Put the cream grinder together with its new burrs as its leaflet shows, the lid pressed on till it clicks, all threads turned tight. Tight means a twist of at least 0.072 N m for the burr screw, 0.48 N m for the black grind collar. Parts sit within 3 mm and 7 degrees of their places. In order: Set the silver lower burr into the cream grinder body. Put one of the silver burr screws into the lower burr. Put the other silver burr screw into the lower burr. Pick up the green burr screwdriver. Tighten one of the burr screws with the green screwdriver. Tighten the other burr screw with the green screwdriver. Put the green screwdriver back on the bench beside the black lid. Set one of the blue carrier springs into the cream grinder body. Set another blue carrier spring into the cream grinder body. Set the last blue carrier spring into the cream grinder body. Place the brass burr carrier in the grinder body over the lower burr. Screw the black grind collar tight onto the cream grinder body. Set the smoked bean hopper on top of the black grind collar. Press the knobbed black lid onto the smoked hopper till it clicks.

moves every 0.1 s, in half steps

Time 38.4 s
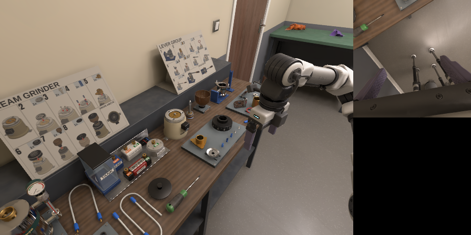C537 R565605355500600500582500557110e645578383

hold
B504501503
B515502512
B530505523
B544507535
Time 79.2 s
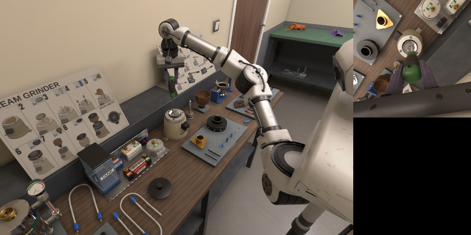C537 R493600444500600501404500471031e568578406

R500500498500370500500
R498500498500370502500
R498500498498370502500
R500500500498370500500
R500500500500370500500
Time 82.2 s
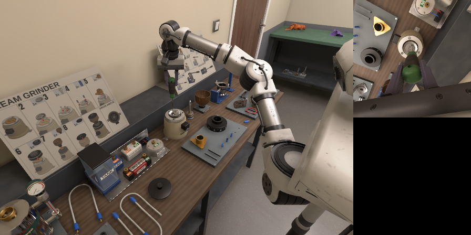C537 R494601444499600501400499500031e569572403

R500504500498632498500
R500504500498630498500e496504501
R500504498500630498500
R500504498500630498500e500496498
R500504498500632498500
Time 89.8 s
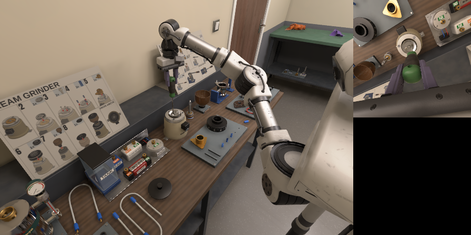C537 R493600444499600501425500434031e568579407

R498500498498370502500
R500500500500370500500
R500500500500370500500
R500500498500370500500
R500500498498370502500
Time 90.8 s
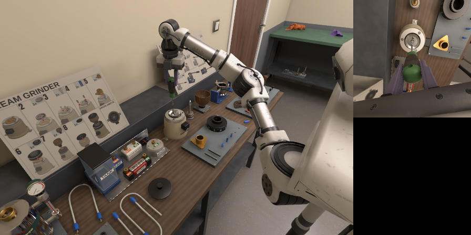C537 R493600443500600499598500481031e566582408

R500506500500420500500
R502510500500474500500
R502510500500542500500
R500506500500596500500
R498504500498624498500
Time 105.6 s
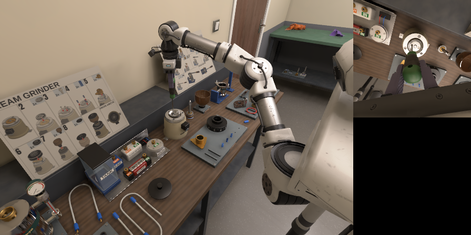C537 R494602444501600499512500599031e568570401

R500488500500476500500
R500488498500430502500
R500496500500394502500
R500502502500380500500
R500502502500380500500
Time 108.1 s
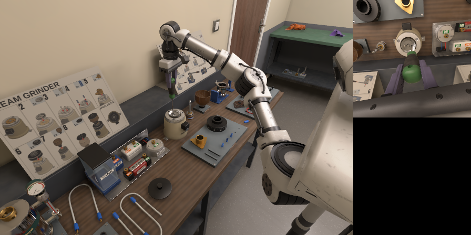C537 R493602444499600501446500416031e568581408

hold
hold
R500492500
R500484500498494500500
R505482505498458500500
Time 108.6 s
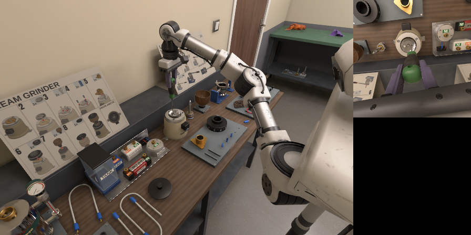C537 R493601444499600500446499416031e568581407

R509486508500416500500
R510498512500392500500
R509502514500386500500
R512502513500384502500e505504503
R514500513500384502500e506498499
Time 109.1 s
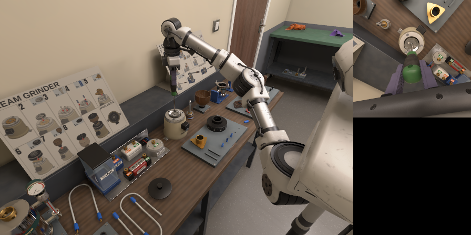C537 R496599447499600499528499404031e567582408

R513500515500384502500e507496497
R512502513500392500500e502498498
R507506507500428500500
R504510503500478500500
R500508500500542500500
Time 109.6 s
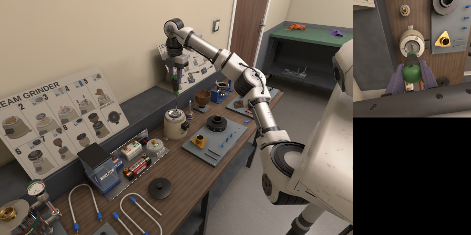C537 R498601449499600499583500444031e568582408

R500504500500590500500
R500502502500616498500
R500502502500622498500
R500502502500624498500
R500502500500624498500
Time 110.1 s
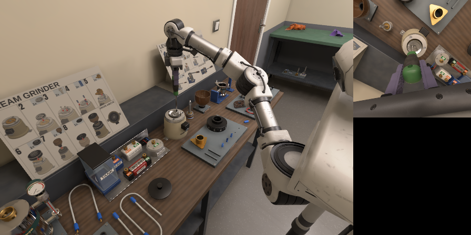C537 R498601449499600499517499402031e569580407

R502502502500624500500
R502502502500622498500
R502502500500622498500
R500502500500624498500
R502502500500624498500
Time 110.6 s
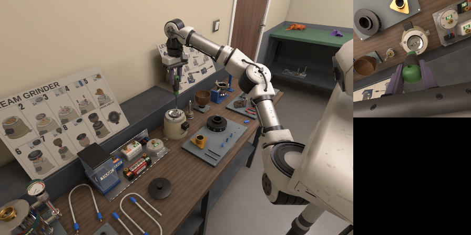C537 R498601450499600501416499446031e570576405

R502502500500624498500
R502502500500622498500
R502502500500622498500
R502502500500622498500
R502502500500624498500e498496498
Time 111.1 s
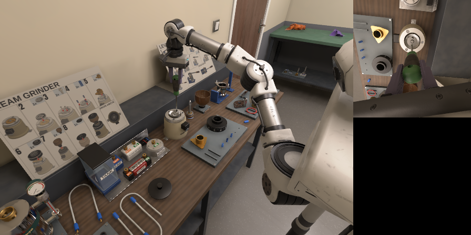C537 R498601450500600501411500546031e570572403

R500502500500624498500
R500502500500624498500
R500502500500622500500
R500502500500616500500e499492494
R500502500500576500500
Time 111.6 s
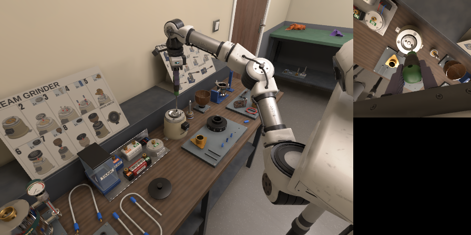C537 R499601449500600500496500600031e570570402

R500502500500532498500
hold
hold
hold
R500496500
R500490500500492500500
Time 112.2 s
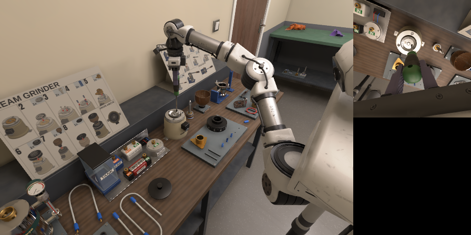C537 R498601449501600500510500599031e570570402

R500488500500450500500
R500492500500404500500
R500500502500376500500
R500500502500370502500
R500500500500370502500
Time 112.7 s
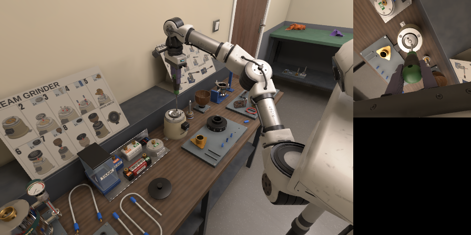C537 R498600450501600500439500579031e569573403

R498500500500370502500
R498500502500370500500
R498500502500370500500
R498500500500370502500
R498500500500370502500
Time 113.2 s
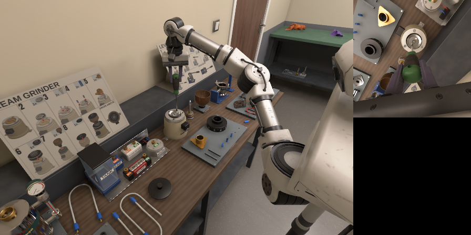C537 R498600450500600500402500479031e569577405

R498500500500370502500
R498500498500370500500
R500500498500370500500
R500500498500370502500
R500500500500372502500
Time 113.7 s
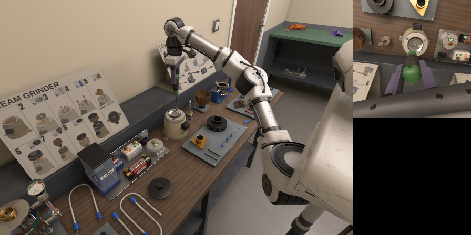C537 R498600450499600500465500406031e568580407

R500500498500372502500
R498500498500370500500
R500500498500370500500
R500500498500370500500e496498499
R502500500500370502500
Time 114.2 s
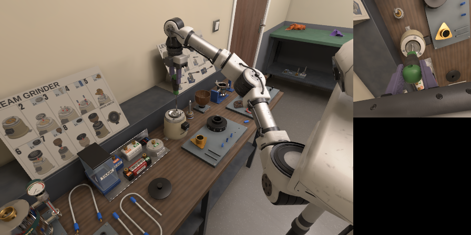C537 R498600449499600499576500436031e568582408

R500498500500370502500e498494498
R500500500500378500500
R500506500500420500500
R500510498500472500500
R500510500500540500500
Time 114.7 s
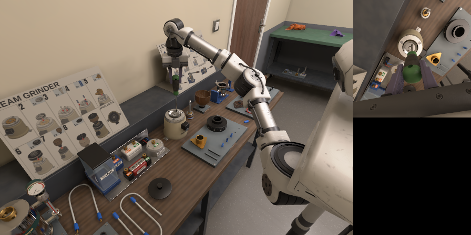C537 R498600449500600499600500510031e568582408

R498504500500590500500
R500502502500618500500
R500502502500624500500
R500502502500622498500e508486491
R500502502500622498500
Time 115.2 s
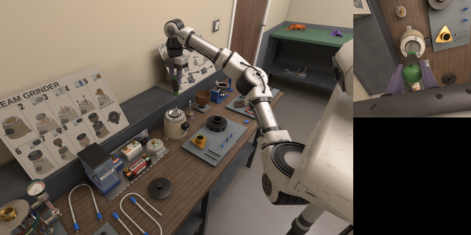C537 R498601449499600499568500427031e569580407

R500502502500622498500
R500502502500624500500
R500502500500624498500
R500502500500622498500
R500502500500622498500
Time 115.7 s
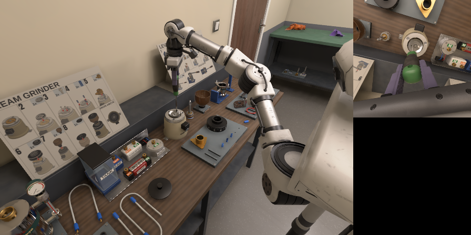C537 R498601449499600500470500405031e570576405

R502502502500622500500
R502502500498622500500
R502502500498622500500
R500502500500622498500
R500502500500622498500e498496498
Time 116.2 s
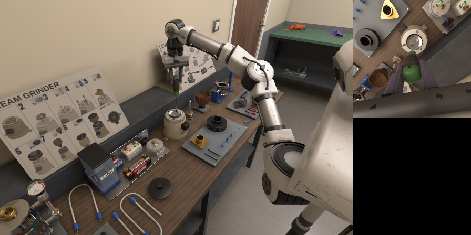C537 R498601450499600501402499479031e571572403

R500502498500622498500
R502502500498624500500e502506502
R502502498500624500500
R502502498498622500500
R500502498500622498500e498504502
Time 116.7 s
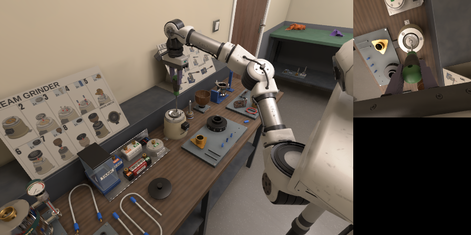C537 R498601449500600501434499575031e571571403

R500502500498622498500
R500502500498622498500
R500502498500616500500
R500502498500576500500
R500502500500532500500
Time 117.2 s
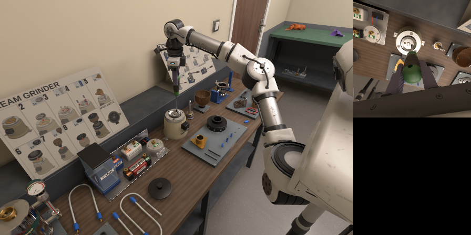C537 R499601449500600500518500598031e570570402

R500502500498506500500
hold
hold
R500496500
R500490500498490500500
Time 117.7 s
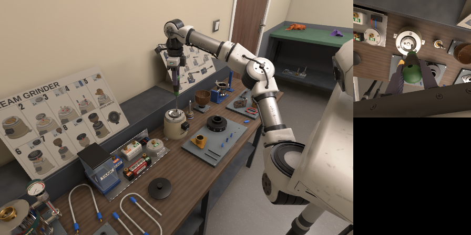C537 R499601449500600500524500597031e570570402

R500490500498450500500
R500494500500404500500
R500500502500376500500
R498500502500370502500
R498500502500370502500
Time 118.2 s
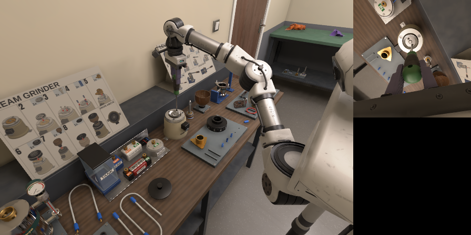C537 R498600449500600500441501581031e569573403

R498498502502370502500
R500500500502370500500
R500500500500370500500
R500500500500370500500
R498500500500370502500
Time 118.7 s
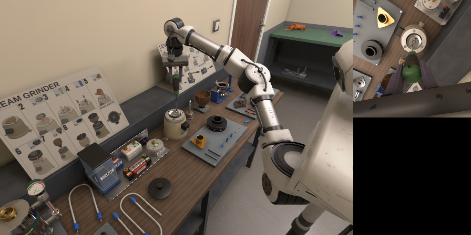C537 R498600450500600501402500482031e569577405

R498500500500370502500
R498500500500370500500
R498500500500370500500
R498500498500370502500
R500500500500372502500
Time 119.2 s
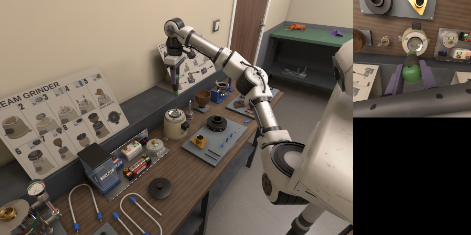C537 R498600449498600500473499404031e569580407

R500500500500372500500
R500500500500370500500
R500500498500370500500
R502500498500370500500e498502502
R500500498500370500500
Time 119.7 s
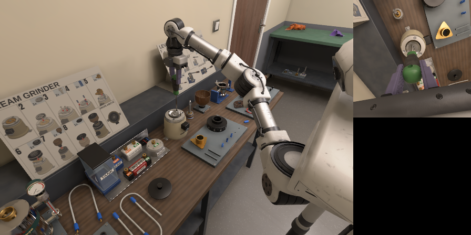C537 R498600449499600499574500433031e568582408

R500500500498370502500e496496497
R500502500498378502500
R502504500500420500500
R500510498500474500500
R500508500500542500500
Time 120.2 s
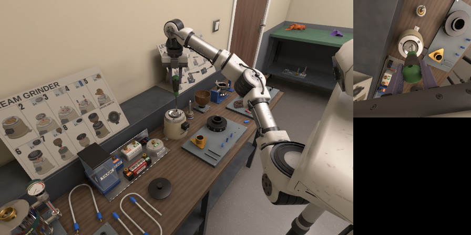C537 R498601449500600499600500492031e568583408

R500506500500594500500
R500504502500624498500
R498504502500630498500
R500504502498632498500e506484491
R500504502500632498500
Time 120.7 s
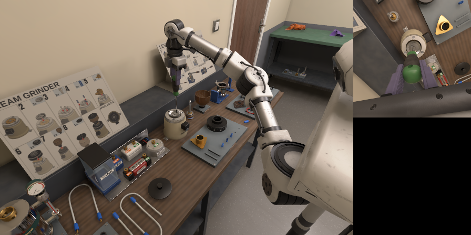C537 R498601449499600499543500410031e569580407

R500504500500632498500
R500504500500630498500
R502504500500630498500
R502504502498630500500
R502504502498630498500
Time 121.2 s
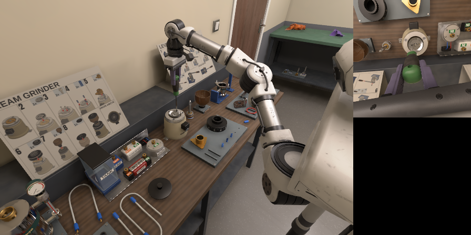C537 R498601449498600500447500415031e571576405

R500504500498632498500
R500504500498632498500
R502504500498630498500
R502504500498630498500e501498496
R500504498500630498500
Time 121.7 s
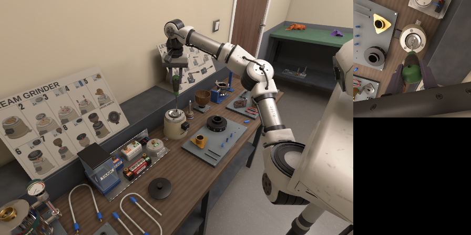C537 R498601450500600501402500522031e570572403

R500504498500630498500e500500500
R500504498498630500500e500504502
R500504498498630500500
R500504498498630500500
R500504498498630498500
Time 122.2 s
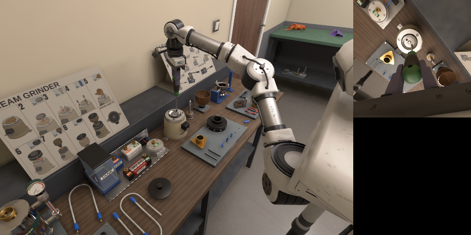C537 R499601449500600500476500597031e570571402

R500504498498622498500e499494494
R500504500498582500500
R500504500
hold
hold
R498498500
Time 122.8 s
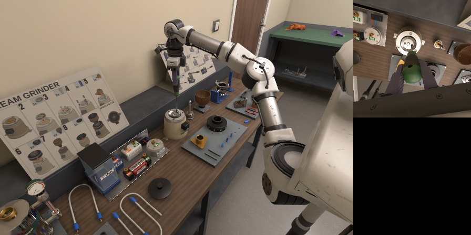C537 R499601449500600500523500597031e570570402

R500492500498492500500
R500490500500450500500
R500494500500404500500
R498498500500376500500
R498500502500372500500
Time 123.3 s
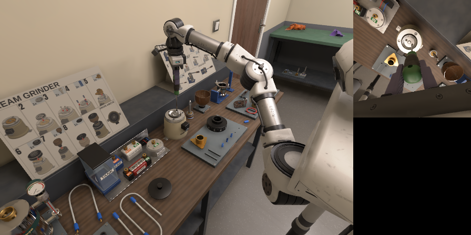C537 R498600449501600500470501595031e569572403

R498500502500370502500
R500500500500370502500
R500500500500370502500
R500500500500370500500
R498500500500370500500
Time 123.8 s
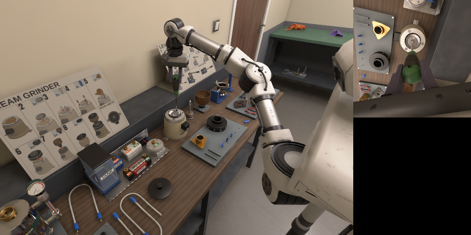C537 R498600449500600500403500526031e570576405

R498500500500370502500
R498500500500370502500
R500500500500370502500
R498500500500370502500
R498500500500372502500
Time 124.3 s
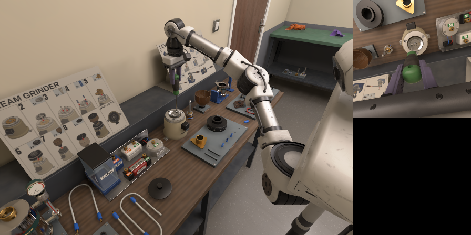C537 R498600449499600500444499417031e569579407

R500500500500372500500
R500500498500370500500
R500500498500370500500
R500500500500370502500
R500500500500370502500
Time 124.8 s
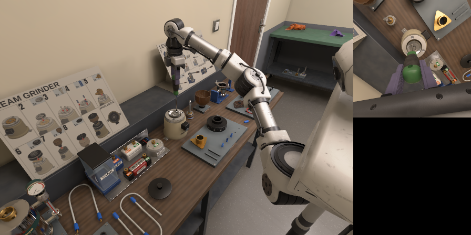C537 R498600449499600499549500413031e568582408

R502500500500370502500e498498500
R502500498500370500500
R502498498500378500500e498494498
R500506500500420500500
R500510502500474500500
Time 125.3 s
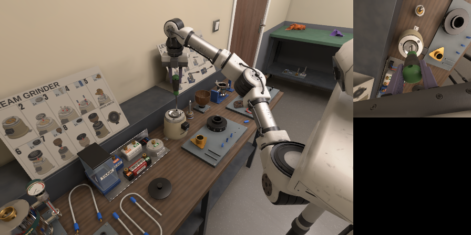C537 R498600449500600498600500491031e568582408

R500510500500542500500
R500508500500596500500
R498506502500626498500
R498504502500632498500
R500504502500632498500
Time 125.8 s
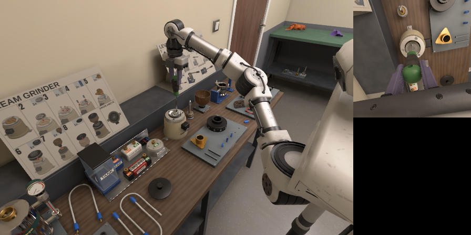C537 R498601449499600499578500438031e569581408

R500504500500632500500
R500504502500632500500
R500504502500632498500
R500504502498632498500
R502504500500632500500
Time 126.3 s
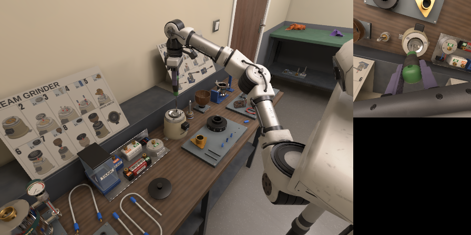C537 R498601449499600500467500405031e570578406

R502504500500632498500e504478489
R500504500500632498500
R500504502498632498500
R500504500498632498500
R502504500500632500500e498498500
